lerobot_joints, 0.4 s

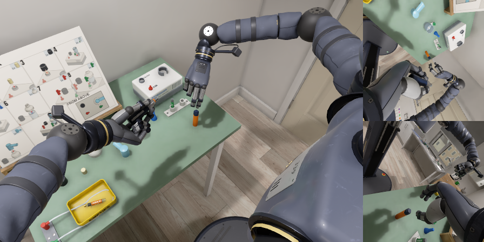R joints 80 50 -95 84 -43 73 78, 485 -180 148, 0 26 -97, -50 84 22, 36, tips 15 21 124, 24 72 125, 6 72 125, -10 40 66, -21 39 59. L joints 111 50 -125 109 165 -35 96, 479 40 304, -2 -99 12, 3 12 99, 12, tips 14 -32 124, 23 -60 125, 6 -58 125, -10 -43 56, -22 -42 51. Torso joints 728. Base. Camera 139 287 786, 40 -45 -80, -74 -67 1
{"right_j1.pos": 79.9, "right_j2.pos": 50.2, "right_j3.pos": -94.8, "right_j4.pos": 84.3, "right_j5.pos": -43.1, "right_j6.pos": 72.7, "right_j7.pos": 77.7, "right_grip.pos": 37, "right_thumb_x.pos": 14.5, "right_thumb_y.pos": 21.2, "right_thumb_z.pos": 124.3, "right_index_x.pos": 23.5, "right_index_y.pos": 72.1, "right_index_z.pos": 125.3, "right_middle_x.pos": 6.2, "right_middle_y.pos": 71.9, "right_middle_z.pos": 125.1, "right_ring_x.pos": -9.7, "right_ring_y.pos": 39.9, "right_ring_z.pos": 65.6, "right_little_x.pos": -20.9, "right_little_y.pos": 38.7, "right_little_z.pos": 59.3, "left_j1.pos": 110.6, "left_j2.pos": 50.2, "left_j3.pos": -124.7, "left_j4.pos": 109.3, "left_j5.pos": 165.0, "left_j6.pos": -35.2, "left_j7.pos": 96.1, "left_grip.pos": 12, "left_thumb_x.pos": 14.4, "left_thumb_y.pos": -32.2, "left_thumb_z.pos": 124.2, "left_index_x.pos": 23.3, "left_index_y.pos": -59.8, "left_index_z.pos": 125.3, "left_middle_x.pos": 6.2, "left_middle_y.pos": -58.4, "left_middle_z.pos": 124.8, "left_ring_x.pos": -10.4, "left_ring_y.pos": -43.4, "left_ring_z.pos": 55.6, "left_little_x.pos": -22.0, "left_little_y.pos": -41.7, "left_little_z.pos": 51.0, "t1.pos": 728.3, "forward.pos": 0.0, "left.pos": 0.0, "turn_left.pos": 0.0}

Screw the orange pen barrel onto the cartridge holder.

{"right_j1.pos": 84.2, "right_j2.pos": 41.4, "right_j3.pos": -102.3, "right_j4.pos": 81.3, "right_j5.pos": -53.5, "right_j6.pos": 77.6, "right_j7.pos": 79.0, "right_grip.pos": 37, "right_thumb_x.pos": 14.7, "right_thumb_y.pos": 21.1, "right_thumb_z.pos": 124.3, "right_index_x.pos": 23.5, "right_index_y.pos": 71.5, "right_index_z.pos": 125.3, "right_middle_x.pos": 6.1, "right_middle_y.pos": 71.5, "right_middle_z.pos": 125.0, "right_ring_x.pos": -9.7, "right_ring_y.pos": 40.0, "right_ring_z.pos": 65.4, "right_little_x.pos": -20.6, "right_little_y.pos": 38.8, "right_little_z.pos": 59.3, "left_j1.pos": 110.5, "left_j2.pos": 50.1, "left_j3.pos": -124.7, "left_j4.pos": 109.4, "left_j5.pos": 165.0, "left_j6.pos": -35.0, "left_j7.pos": 96.1, "left_grip.pos": 0, "left_thumb_x.pos": 15.0, "left_thumb_y.pos": -47.0, "left_thumb_z.pos": 119.3, "left_index_x.pos": 21.8, "left_index_y.pos": -52.0, "left_index_z.pos": 122.4, "left_middle_x.pos": 5.7, "left_middle_y.pos": -50.4, "left_middle_z.pos": 120.8, "left_ring_x.pos": -10.6, "left_ring_y.pos": -43.7, "left_ring_z.pos": 55.3, "left_little_x.pos": -21.5, "left_little_y.pos": -41.5, "left_little_z.pos": 51.2, "t1.pos": 729.3, "forward.pos": 0.0, "left.pos": 0.0, "turn_left.pos": 0.0}
